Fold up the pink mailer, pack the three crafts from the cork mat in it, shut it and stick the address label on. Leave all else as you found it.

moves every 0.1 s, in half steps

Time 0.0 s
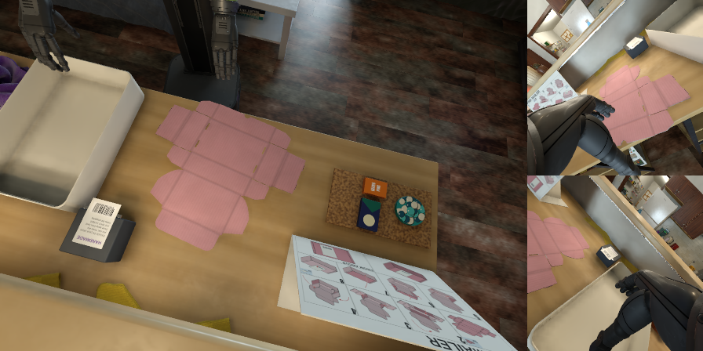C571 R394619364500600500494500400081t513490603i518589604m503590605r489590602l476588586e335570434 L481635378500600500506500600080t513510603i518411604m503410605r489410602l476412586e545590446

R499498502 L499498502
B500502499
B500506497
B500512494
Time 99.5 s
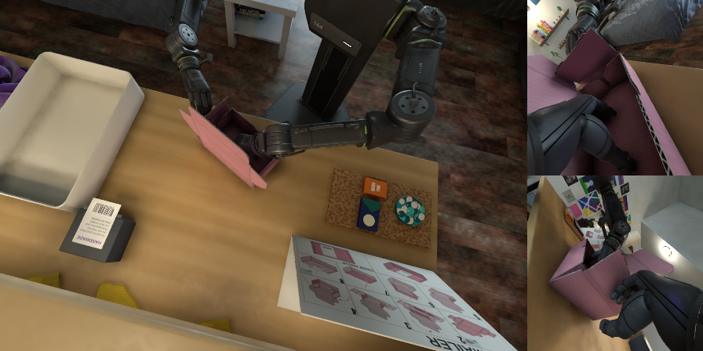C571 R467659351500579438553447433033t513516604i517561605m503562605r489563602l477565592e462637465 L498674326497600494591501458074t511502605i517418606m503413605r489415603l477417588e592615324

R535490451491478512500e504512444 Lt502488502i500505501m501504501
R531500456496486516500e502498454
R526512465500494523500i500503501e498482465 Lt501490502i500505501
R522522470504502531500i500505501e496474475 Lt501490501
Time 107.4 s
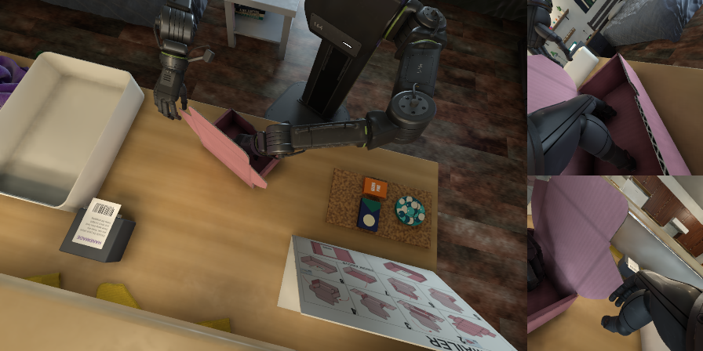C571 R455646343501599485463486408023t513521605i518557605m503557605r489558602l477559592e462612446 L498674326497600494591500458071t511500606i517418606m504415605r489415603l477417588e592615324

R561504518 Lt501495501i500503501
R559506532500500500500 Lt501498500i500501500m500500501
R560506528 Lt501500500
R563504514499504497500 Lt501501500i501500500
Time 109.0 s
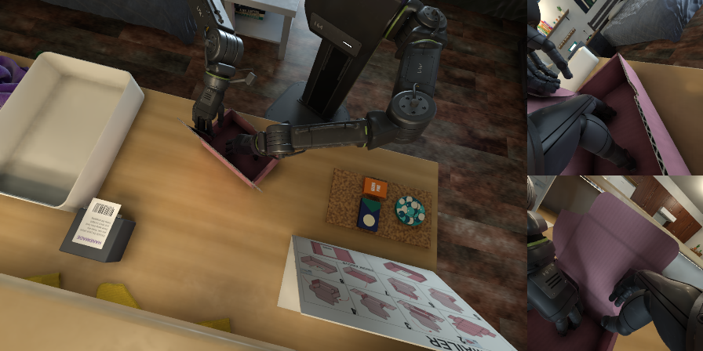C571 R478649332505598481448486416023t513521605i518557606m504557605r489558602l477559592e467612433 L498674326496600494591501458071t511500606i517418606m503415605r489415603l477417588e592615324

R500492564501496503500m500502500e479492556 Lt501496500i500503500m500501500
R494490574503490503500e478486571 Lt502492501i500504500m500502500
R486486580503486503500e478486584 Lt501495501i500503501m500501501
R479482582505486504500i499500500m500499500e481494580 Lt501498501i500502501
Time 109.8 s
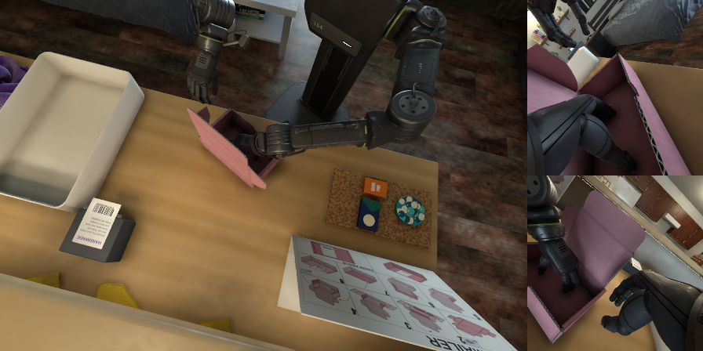C571 R474644355503598483455486412024t513521605i517558605m504558606r489558602l477559592e461610455 L498674326497600494591500458072t511501605i517418606m503415605r489415603l477417588e592615324

Lt502500500m500499500
R501500498 Lt502501500i501500500
Lt502502500i500499500
hold
R503500499500498500500t500497500i501502500m500502500r500503501l500503500 L505518498t501498500i500503500r500506500l500504502
R510500497501488503500t500492500i501508500m500508500r500509501l500508500 L509498499498498499500t502486501i500509501m500503501
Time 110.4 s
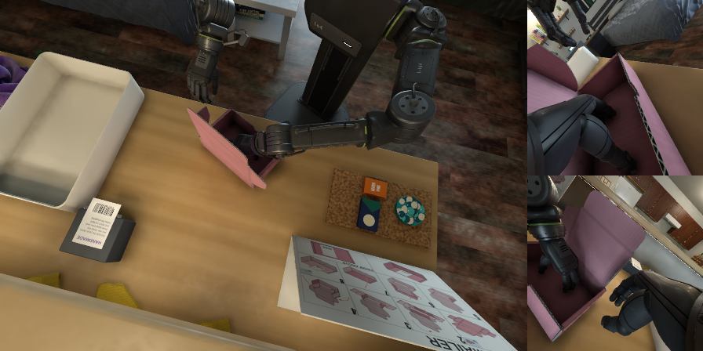C571 R474644355503599483456486411025t513521605i517558605m504558606r489558602l477560592e461610456 L498674326497600494591500458072t511501605i517418606m503415605r489416603l477417589e592615324

R518500496501476504500t500487500i500513500m500513500r500512501l500514500 L513472500496492501500t502472499i500517501m500507501
R525500494501466509500t500483500i500516500m500516500r500513500l500515499 L525432503490482503500t503462496i500522501m500511501e535430498
R529496496501462509500t500482500i500517500m500517500r500515500l500514497 L537398503487470506500t503470494i500517499m500510500r500502500l500501501e548396503
R532496499501462509500t500485500i500514500m500514500r500515499l500510496 L556392493490462509500t503471485i500525493m500522497r500507500l500506502
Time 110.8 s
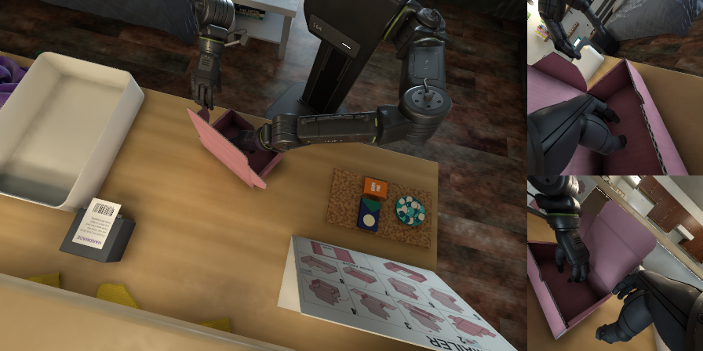C571 R477644354502599484472486405060t513503605i518576606m504576606r489574603l477577591e461610456 L501666325497599489594500466023t514467603i517438606m503424606r489421603l477421590e597605324

R530496498501464509500r500511499l500507497 L566410477498458510500t499513502i501503499m500501500r500501500l500504501
R520500497500474506500l500503499 L550446474504470508500t498520505m500501500r500505500l500505501
R510500495501486503500r500502500l500502499 L528476482m500501501r500508500l500508500
Lm500508500r500511500l500512500
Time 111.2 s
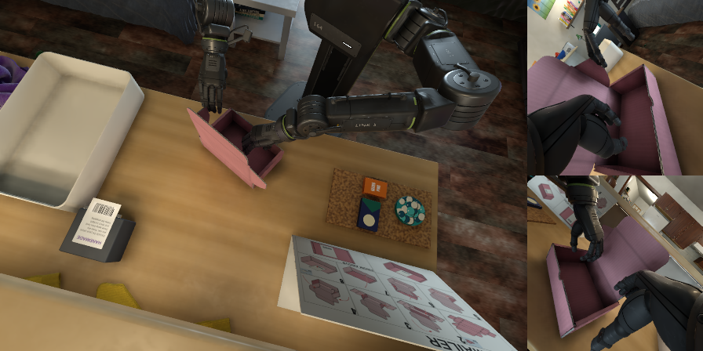C571 R481644354500599485489485402078t513494605i518584606m504584606r489585602l477584588e461610455 L510654322494599488599504485027t513477604i518442605m503431606r489428603l477429592e608595324

Lt500499500i500501500m500503500r500512500l500511500
Lt501486496i499508498m500501499r500509500l500506500
L501498503t500501500i499500500m500504500r500503499l500502500
R506498502499496502500 L510494495501496503500m500506500r500502499
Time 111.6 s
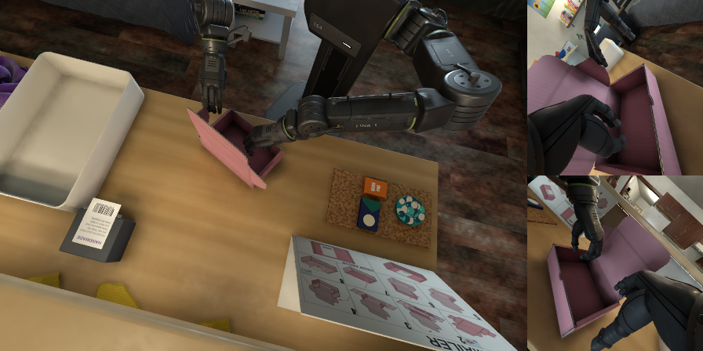C571 R481644353501599485489486402077t513494605i518584606m504584606r489585602l477582589e461610455 L510654322494599488599504485018t513472603i517446604m503436605r489440603l477439592e608595324

R513498500501486504500 L534482476506484507500i500495501r500501500
R523498496502474507500 L561472456511472510500
R531504479504464512500 L580464440517462513500
R536510464507458515500 L584464428517458513500t500501500e591502501
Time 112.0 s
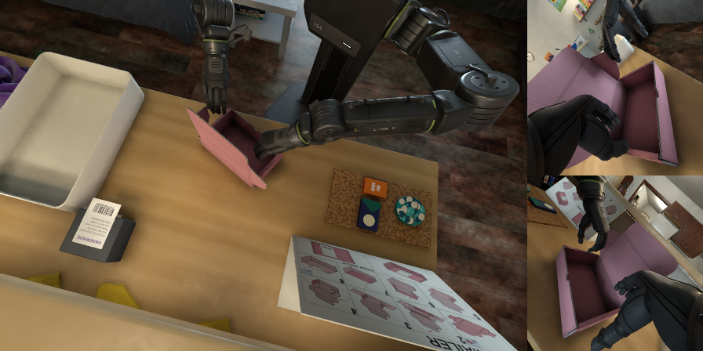C571 R484644352499599486502486401077t513494605i518584606m504584606r489585602l477583588e461610453 L517650316490599492600509499025t513479604i517441605m503442605r489441602l477439592e618595323

R537516452508458518500 L581468412515458512500e579502505
R536520449510458519500 L569474398510458508500
R536524449510458519500 L541480387507456505500
R534534447509458516500 L505488387508456503500
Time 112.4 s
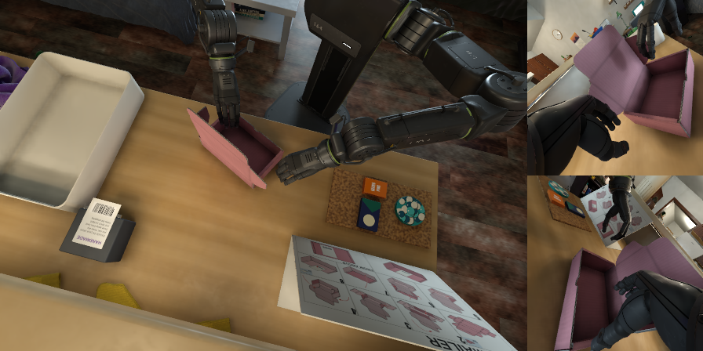C571 R489646345492599491525493403077t513494605i518584606m504584606r489585602l477583588e464610441 L528646302486599497597514521026t512480604i517441605m503442605r489441602l477439592e630596324

R528558440507460509500 L457498395509460503500
R520582439508466503500 L425506419509466503500e396506492
R512600449508476496500 L415508469506476502500e400494500
R505600463505484493500 L427502514
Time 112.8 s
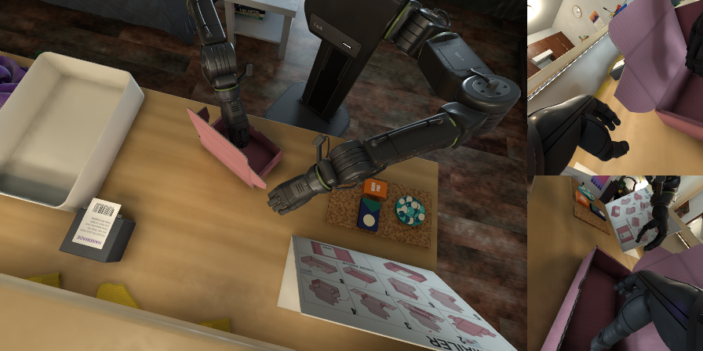C571 R493659333490599495548500412077t513494605i518584606m504584606r489585602l477583588e468617428 L520646284485599500588513545026t512480604i517441605m503442605r489441602l477439592e616597323

R502590482503494492500 L457498531
R500574494502498494500e510540484
R500558500501500496500
R499542502 L501500509
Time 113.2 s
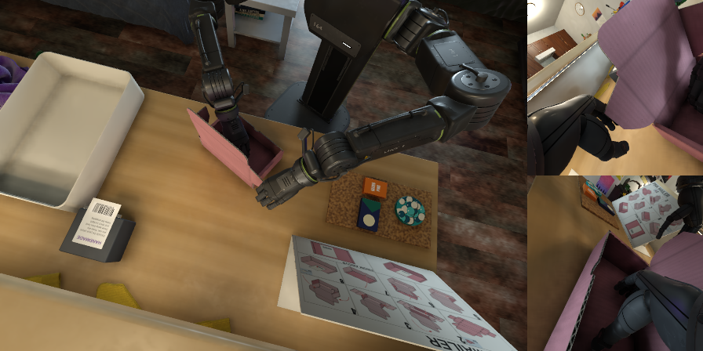C571 R494673331494600497551500414077t513494605i518584606m504584606r489585602l477584588e470624425 L515646288485599499587514547026t512480604i517441605m503442605r489441602l477439592e612595324

R499524502 L506500525
Rm500501500 L511500545
L521504554
Rm500501501 L526506558502500501500e538494501
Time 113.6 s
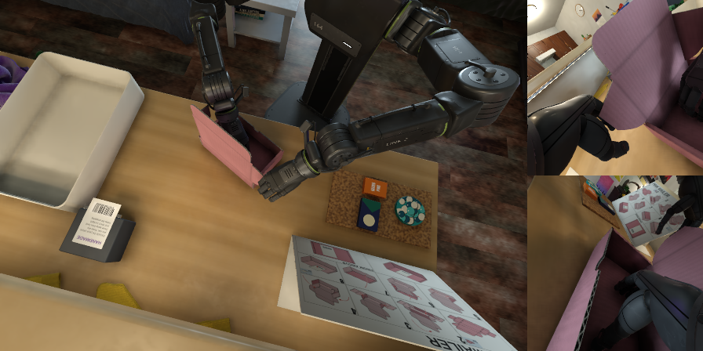C571 R494675331494600495551499414078t512494604i518584606m503584604r489585602l477584588e470625425 L516646294484599499587514547026t512480604i517440605m503442605r489441602l477439592e615592324

L520506561i501501500e532498501
Rm500502501 L509504563502498501500e520504499
L490502562504492501500i501503500e500500500
R499514504t501501500 L473500556506488502500i501504499e480496501
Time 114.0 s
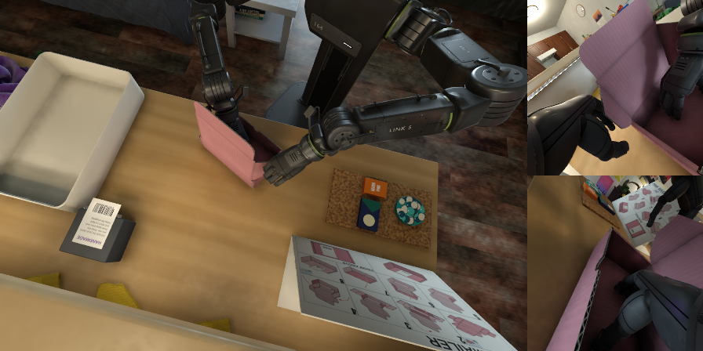C571 R494675331494600495551499414078t512493604i518584606m503584604r489585602l477584588e470626425 L519647304484599499586515549027t512480604i517439606m503442605r489441602l477439592e619592324

Ri500501499 L457500548506486502500e461494503
Rm500503502 L448504538506486502500i501504499e447494504
L438506529505486504500
Rt501502501 L434508516505488504500
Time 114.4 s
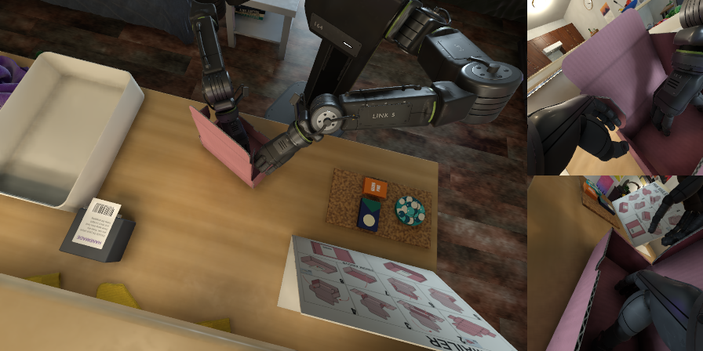C571 R494675331494600495551498414078t512493604i518585605m503584605r489585602l477584588e470626425 L511647311482598501581514556024t512480604i518444605m503442605r489441602l477439592e612591325

Rm500503502 L434508501503488503500i500499501
Rm500503501 L441508493i500498501
Ri500499501 L460506494502496501500
L488502498i500498500m500498500
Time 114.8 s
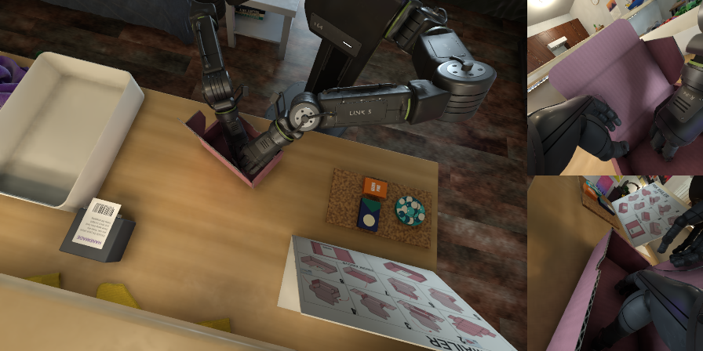C571 R494674331495600494551498414078t512494605i518585605m503584605r489585602l477584588e470626425 L502648311481598502578514561024t512480604i518443605m503443605r489441602l477439592e602592326

Rm500503501 L526498505
R501510503t501501500 L555494512498502499500m501498500e553486496
R501490504503502503500 L580488508497508497500e579484495
R502464511502502505500m500503501 L596482499495514496500e597486497
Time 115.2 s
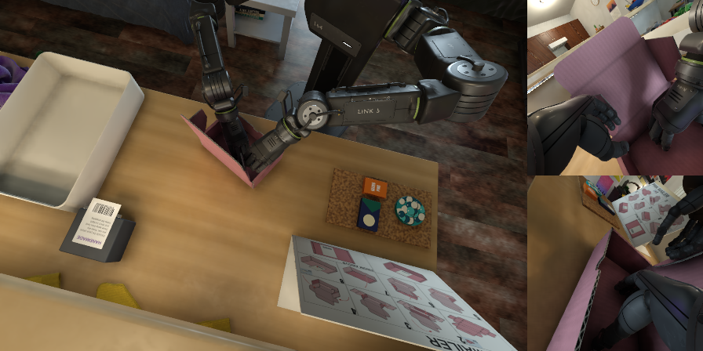C571 R493674331494600495550499414077t512495605i517585606m503585606r489585602l477584588e470625425 L508648312481598502579514560026t512480604i518441605m504441605r489441602l477439592e609591325

R503426522497504509500 L610472489495516496500m500499500
R501396537493508512500t500499500m500499500 L619460488496520499500m499500500
R495386556491514507500m500498499 L619442495496528501500
R483396568491522497500m500498499e470448576 L611432498496536501500m500501500
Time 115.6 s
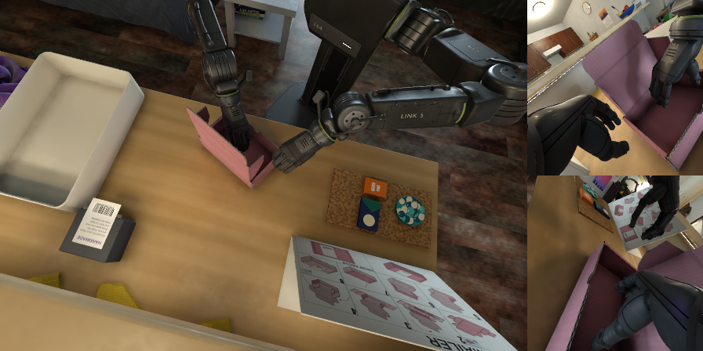C571 R493660336488599492547499412078t513494605i517584606m503586606r489585602l477584588e467617431 L527642310482598501585515550026t512480604i518441605m503441605r489441602l477439592e629591325

R471414579491528484500 L597430502495538502500
R462430586492532476500m500499500 L580440504497534501500
R456440590493534472500 L552460504499524502500
R452444595493536474500
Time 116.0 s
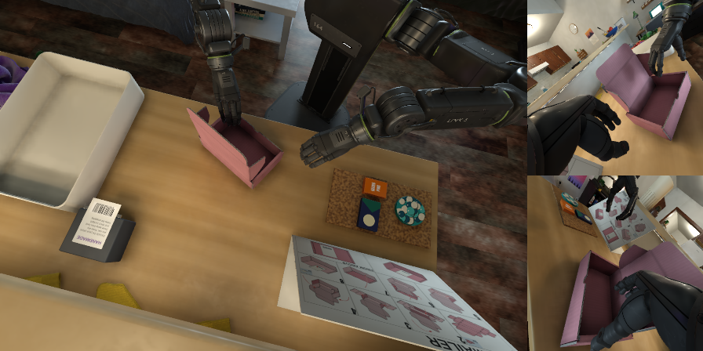C571 R489648348496599489532491406078t513494605i517584606m503585605r489585602l477584588e462612448 L540632310481598502592518534026t512480604i518441605m504441605r489441602l477439592e645596328

R447448600494538476500
R441454602494540481500
R443460596495538483500
R451466582498532487500e507496592
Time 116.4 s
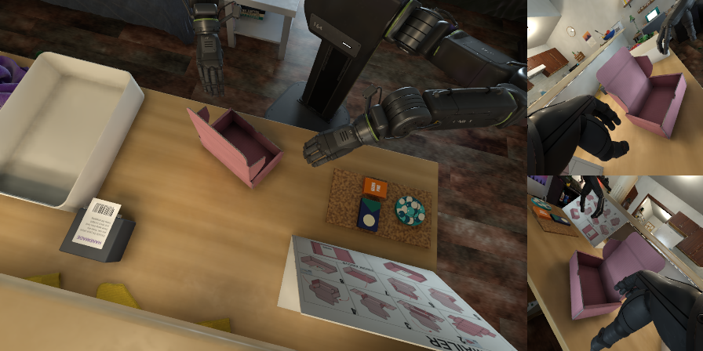C571 R480639364505599484509483402077t513494605i517584606m503585606r489585602l477584588e461612468 L542631310480598503594518531026t512480604i518441605m504441605r489441602l477439592e646596328

R470478553499520491500
hold
R498498506
hold
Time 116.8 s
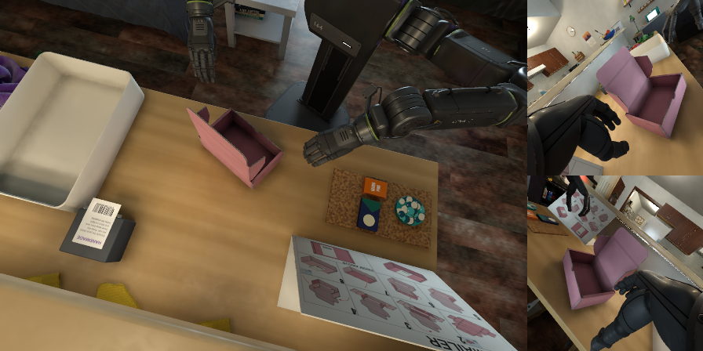C571 R475636372508598482497482402077t513494605i517584606m503585606r489585602l477584588e461612476 L542631310481598503594518531026t512480604i518441605m504441605r489441602l477439592e646596328

hold
hold
hold
R501498504 L503498503
R501496504 L506498502
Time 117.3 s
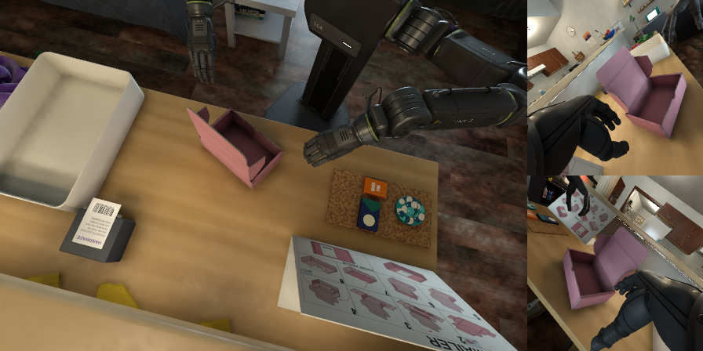C571 R475636372508598482497482402077t513494605i517584606m503585606r489585602l477584588e461612476 L542631310481598503594518531026t512480604i518441605m504441605r489441602l477439592e646596328

hold
hold
L501498503
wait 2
Lt500502500i500497500m500499500
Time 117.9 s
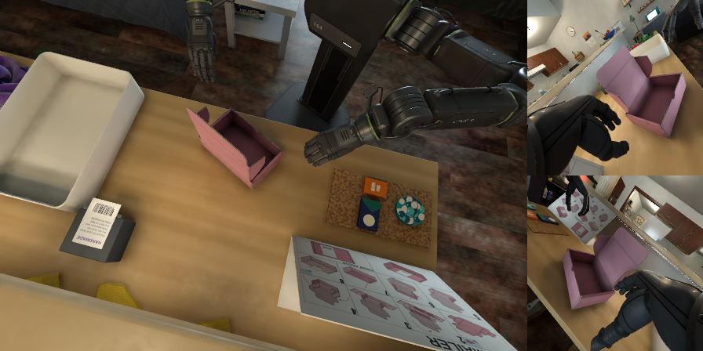C571 R475635373508598482497482402077t513494605i517584606m503585606r489585602l477584588e462612476 L542631310481598503594518531026t512480604i518441605m504441605r489441602l477439592e646596328

Lt500515502i500482500m499489501r500496500l500499500
Lt500533497i500464493m499473498r500484500l499489499
Lt499541490i500458487m500459491r500466495l497473493
Lt500536484i500467485m500463488r500459489l495464484
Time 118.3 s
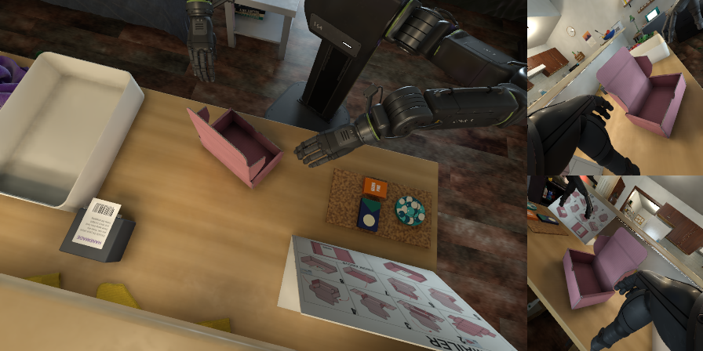C571 R475635373508598482497482402077t513494605i517584606m503585606r489585602l477584588e462612476 L542631310481598503594518531080t512516601i518402597m503408601r489416601l475420589e646596328

Lr501469488l497469481
Lt501509492m500487492r501484492l501483486
Lt501503496r500490494l502492492
Lt500501499i499501501m500498499r500497498l502498498
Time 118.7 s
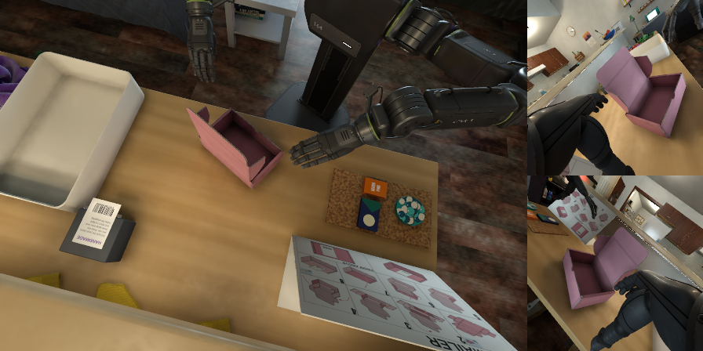C571 R475635373508598482497482402077t513494605i517584606m503585606r489585602l477584588e462612476 L542631310481598503594518531080t513530589i518390590m503390592r490391590l474396571e646596328

L521506495496504499500t500496503i499505504m500505504r500505504l502503504
L554516486491508497500t500496504r500506504
L590528475485514495500t500496504i500505504m500506504r500505504l501504505
L614536469481518493500i500505503m500504503r500503502l501503503
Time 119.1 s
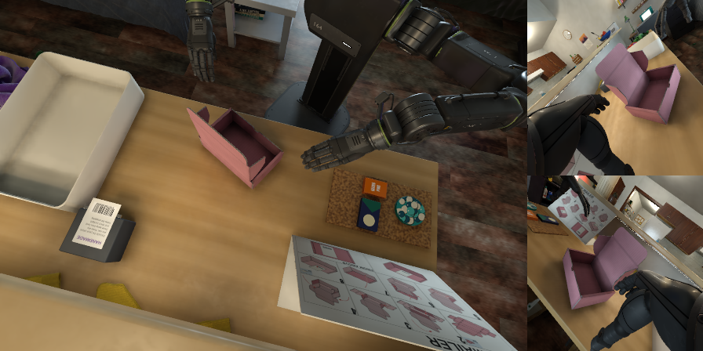C571 R475636373508598482497482402077t513494605i517584606m503585606r489585602l477584588e462612476 L552634307482598498595517525080t513526594i517396595m503396596r490397594l476400576e652600330

L628540466479522492500t500498501
L630542465479522492500t500498501
L633542463479522492500t500498501i500499499
L632544465480522491500t500494503i500502501m500503500
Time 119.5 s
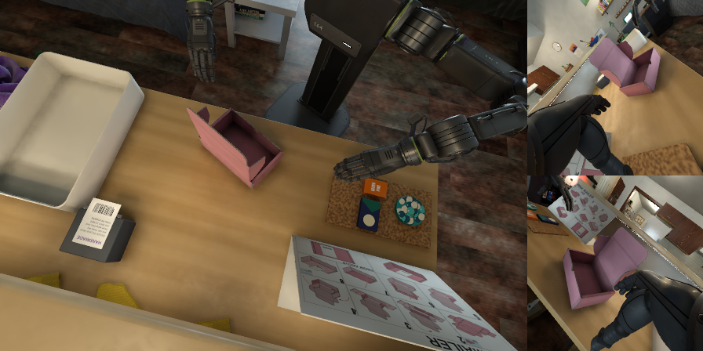C571 R475635373508598482497482402077t513494605i517584606m503585606r489585602l477584588e462612476 L571640301485598489598516512080t513524595i517399596m503398598r490398595l477403578e667613337

L633544463480522491500t500500501i500500501m500501500
L632542465480522491500t500498502i500500501m500502501
L633542463480522491500t500488505i500505502m500504501e542560554
L633542463478522490500t500501499i501500500m500499500
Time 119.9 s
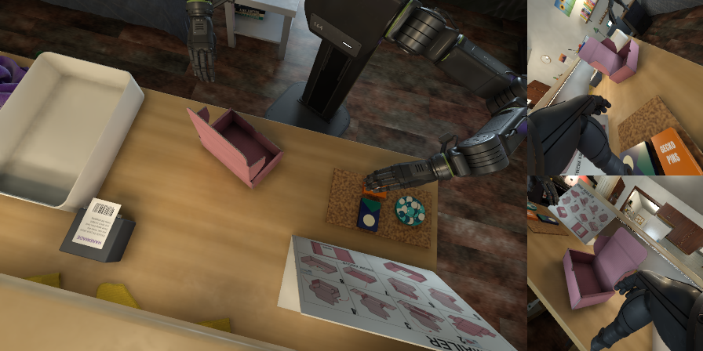C571 R475635373508598482497482402077t513494605i517584606m503585606r489585602l477584588e462612476 L597649293488597478599512496080t513517599i517402598m503402599r490398595l477403578e677623347

L631544463477522492500t500503498
L631544463479522492500i500497499
L625540467479522492500
L615536470482520491500e517508530
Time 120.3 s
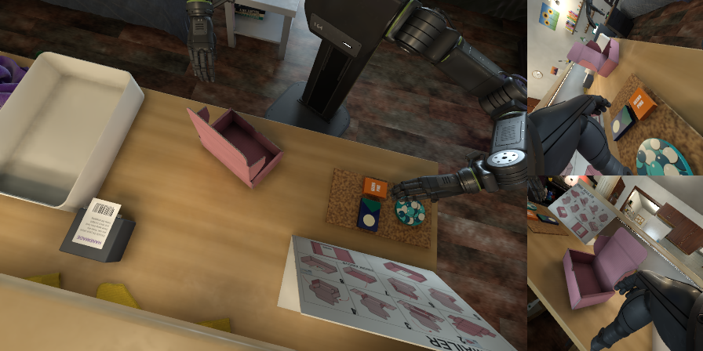C571 R475635373508598482497482402077t513494605i517584606m503585606r489585602l477584588e462612476 L618656286487594468598507482080t513522596i518399597m503399598r490398595l477403578e682631355

L587528478486514493500e514490520
L550514486e507488509
hold
hold
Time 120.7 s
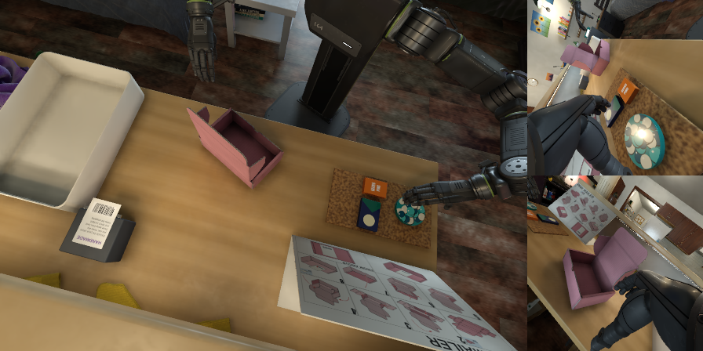C571 R475635373508598482497482402077t513494605i517584606m503585606r489585602l477584588e462612476 L627659284488592464597504477080t513522596i518399597m503399598r490398595l477403578e684630357

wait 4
L499498502
hold
hold
L498516499
L497534497
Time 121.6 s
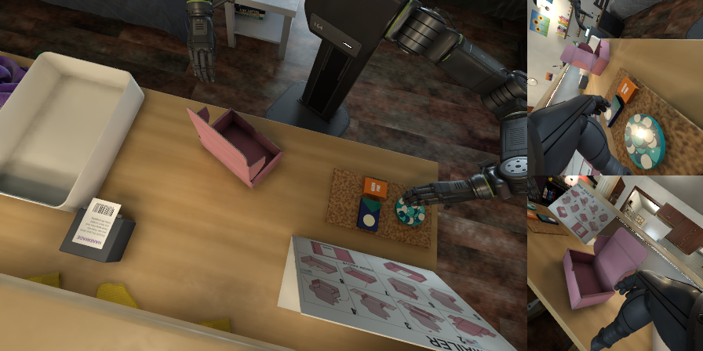C571 R475635373508598482497482402077t513494605i517584606m503585606r489585602l477584588e461612476 L627659283488593464597503477080t513522596i518399597m503399598r490398595l477403578e684630357

L496550494
L496552492t500498502i500503502m500502502r500502502l500501501
L498552493t500497501i500502501m500501500
L498550493t500493504i500504502m500502501
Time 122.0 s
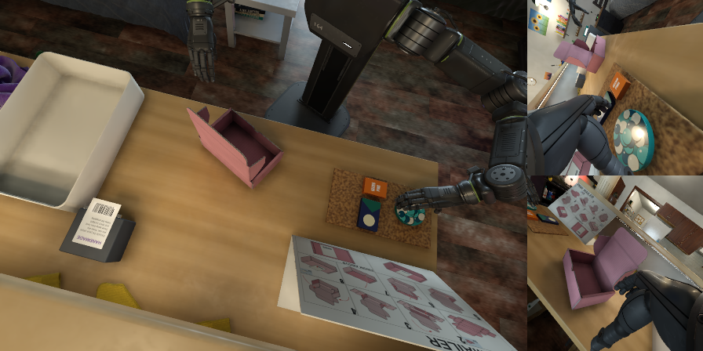C571 R475635373508598482497482402077t513494605i517584606m503585606r489585602l477584588e461612476 L626668282488593464597503477080t513521597i517401598m503400599r490399596l477403579e684630357

L499534497t500499500i500501500
Lt500496502i500502501m500502501
Lt500493503i500504502m500503501
Lt500500501i500502502m500503502r499503502l500502502
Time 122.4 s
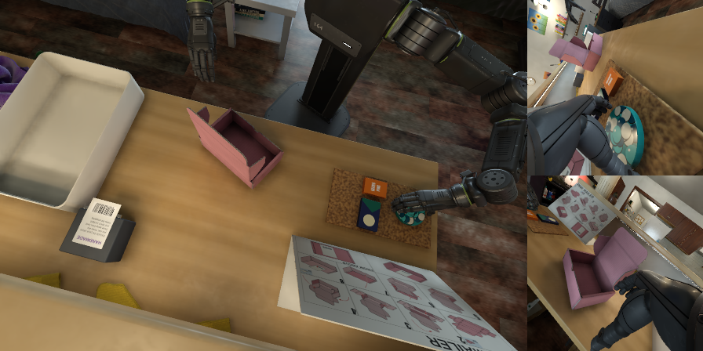C571 R475635373508598482497482402077t513494605i517584606m503585606r489585602l477584588e461612476 L626673281488593464597503477080t513516600i517404599m503402600r490400597l477403579e683630356

Lt500500501i500502502m500503503r499506503l500505504
Lt500501500i500502502m500503503r500506503
Lt500498501i500505503m500504503r500506503l500504503
Lt500495503i500506503m500505503r500504503l500507504
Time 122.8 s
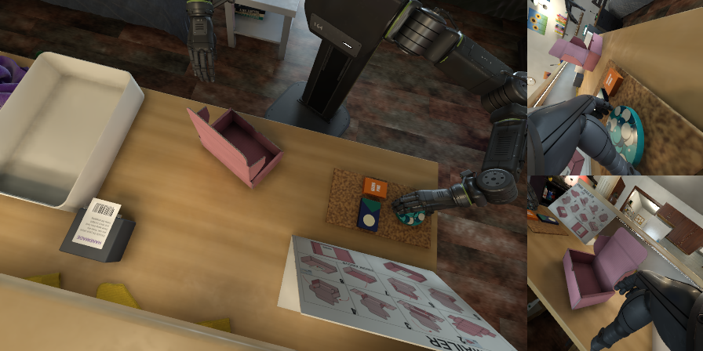C571 R475635373508598482497482402077t513494605i517584606m503585606r489585602l477584588e461612476 L626673281488593464597503477080t513515601i517407602m503406603r490407600l477408583e683630356

Li500506503m500506502r500504502l500506504
Lt500495502i500505502m500506501r500505501
Lt500495501m500506500r500506500l500501501
Lt501500500i500499500m500505500r500505500l500501501
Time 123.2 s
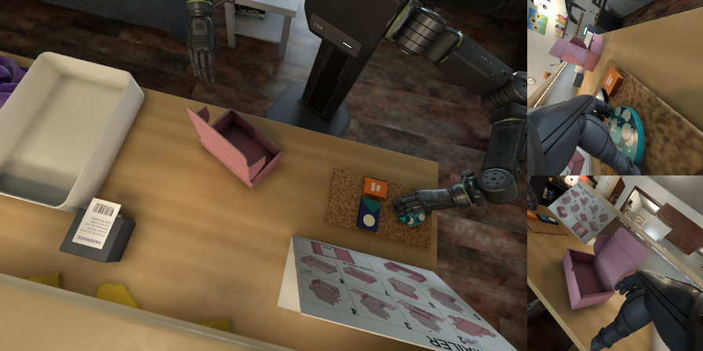C571 R475635373508598482497482402077t513494605i517584606m503585606r489585602l477584588e461612476 L626673281488593464597503477080t512511603i517411604m503412605r490413602l477414587e683630356

Lt500499500i500501500m500501500r500504500l500503501
Lt500492502i500504501m500501500
Lt499485504i500506502m500503501
Lt499483504i500506502m500504501
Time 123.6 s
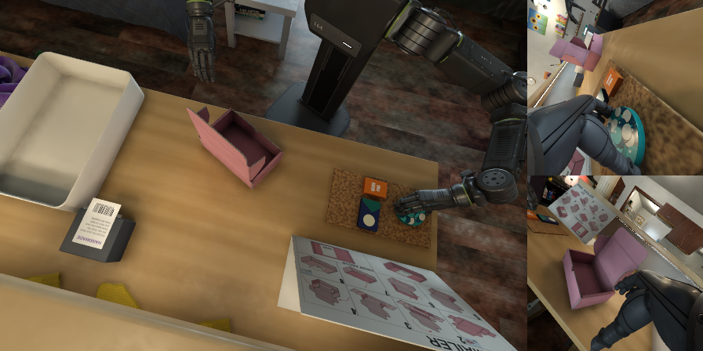C571 R475635373508598482497482402077t513494605i517584606m503585606r489585602l477584588e461612476 L626673281488593464597503477080t513511603i517413605m503413605r490417602l477417588e683630356

Lt500481504i500509503m500508501l500500501
Lt501481503r500504500l500503502
hold
hold
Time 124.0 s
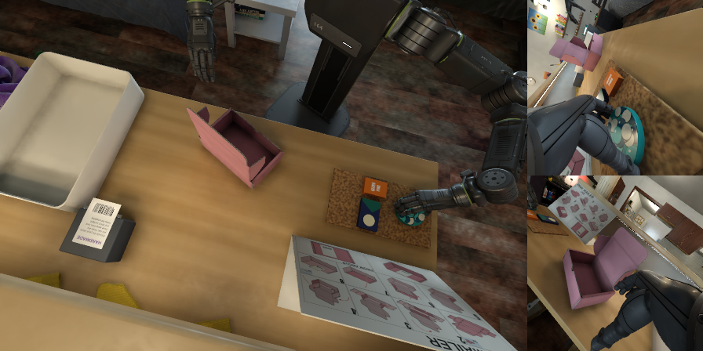C571 R475635373508598482497482402077t513494605i517584606m503585606r489585602l477584588e462612476 L626672281488593464597503477080t512509604i518412605m503414605r490420602l476419589e683630356

hold
L501472503
L495448507
L467436520
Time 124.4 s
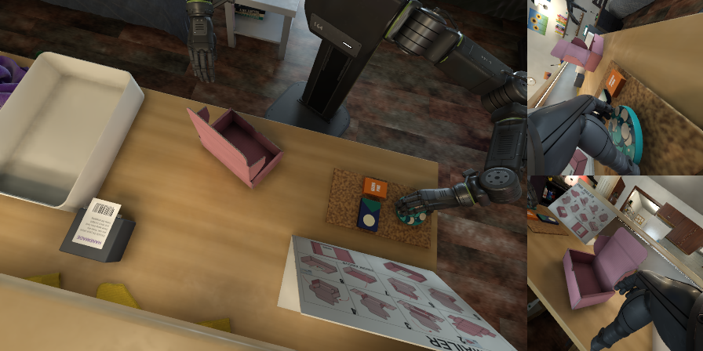C571 R475635373508598482497483402077t513494605i517584606m503585606r489585602l477584588e461612476 L626669281488593464597503477079t512507604i518412605m503418606r490421602l477420590e683630356

L432444535t501484503i499513503m501503500r500501500
L398460546e491492484
L381472552e486490476
L371480557500500500500
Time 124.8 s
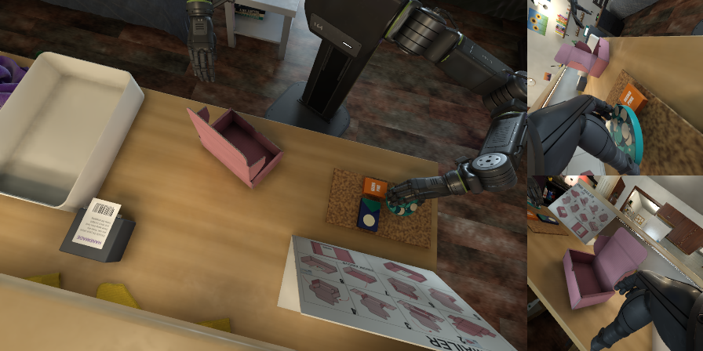C571 R475635373508598482497482402077t513494605i517584606m503585606r489585602l477584588e461612476 L614662287489593464597503477080t513507604i518412605m503418606r490421602l477420590e682628354

L368482558
L365482559
L366482558
L368482558499500502500
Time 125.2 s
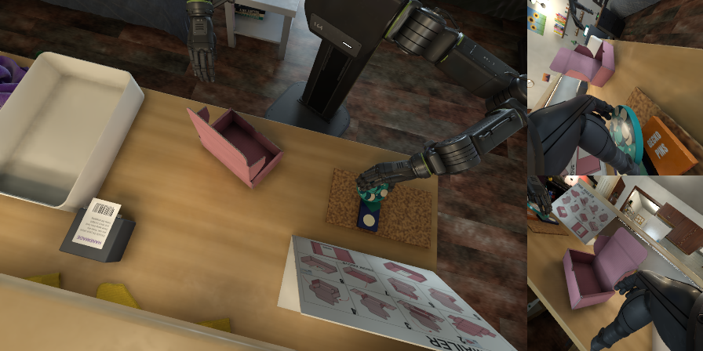C571 R475635373508598482497482402077t513494605i517584606m503585606r489585602l477584588e461612476 L589659297490593464597502478080t513508604i518412605m503417606r490421602l477420590e677622347

L368484558
L365484555
L363486550501500503500e405442427
L361490543e388436429
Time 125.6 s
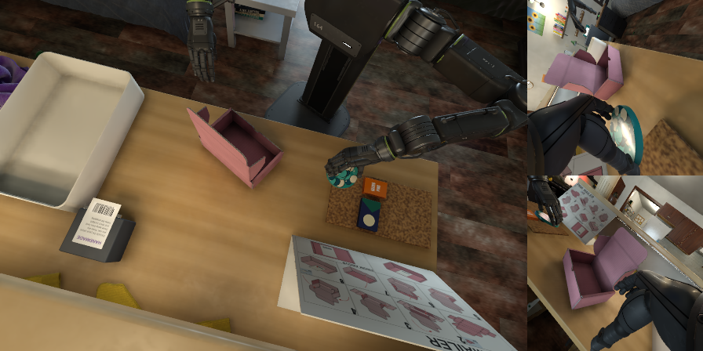C571 R475635373508598482497482402077t513494605i517584606m503585606r489585602l477584588e462612476 L569656305490592463598502478080t513508604i518412605m503417606r490421602l477420590e664614335

L361494537
L359494531499498502500
L359496531
L357494531
